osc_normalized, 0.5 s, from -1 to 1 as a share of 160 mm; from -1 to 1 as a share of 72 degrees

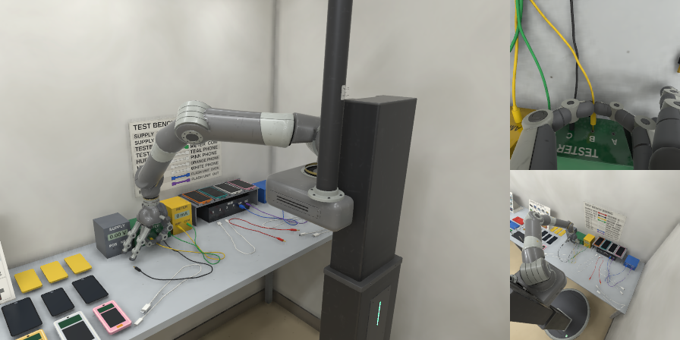R 634 290 26, 6 -5 -100, -8 100 -5, 0, tips 0 -13 158, 30 114 166, 0 7 160, -30 114 165. Base. Camera -559 854 721, 71 -64 -30, -67 -74 1

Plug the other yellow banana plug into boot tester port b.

[0.031, 0.019, 0.039, 0.000, 0.000, 0.000, 0.99, 0.000, 0.008, -0.004, 0.000, -0.012, 0.005, 0.000, -0.009, -0.010, 0.000, -0.007, 0.007, 0.000, 0.000, 0.000]
